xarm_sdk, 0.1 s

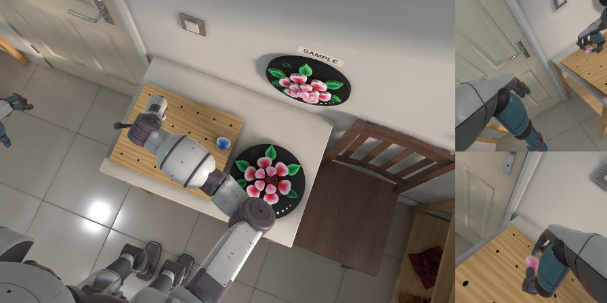R 617 135 71, 1 1 -100, 99 12 1, 17, tips 24 31 134, 26 83 135, 9 53 81. L 379 522 235, 1 0 -100, -100 0 -1, 119, tips 22 14 152, 30 -130 154, 6 -130 154. Base. Camera 288 -267 1412, 21 8 -97, 36 -93 0
right.set_servo_cartesian([616.8, 135.1, 71.1, 179.6, -0.4, 97.2])
right.set_gripper_position(120)
right.move_thumb(24.2, 31.0, 134.0)
right.move_index(25.5, 83.1, 135.4)
right.move_middle(9.0, 53.4, 80.8)
left.set_servo_cartesian([379.4, 522.0, 234.7, -179.6, 0.1, -90.0])
left.set_gripper_position(850)
left.move_thumb(21.5, 13.6, 151.9)
left.move_index(29.9, -129.6, 153.6)
left.move_middle(5.8, -130.1, 154.5)
base.move(0.0, 0.0, 0.0)

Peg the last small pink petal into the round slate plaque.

right.set_servo_cartesian([607.7, 72.6, 82.1, 180.1, -0.2, 87.7])
right.set_gripper_position(15)
right.move_thumb(24.3, 38.0, 131.5)
right.move_index(26.6, 75.2, 132.6)
right.move_middle(9.0, 55.4, 78.8)
left.set_servo_cartesian([379.2, 521.2, 235.3, -179.6, 0.2, -90.0])
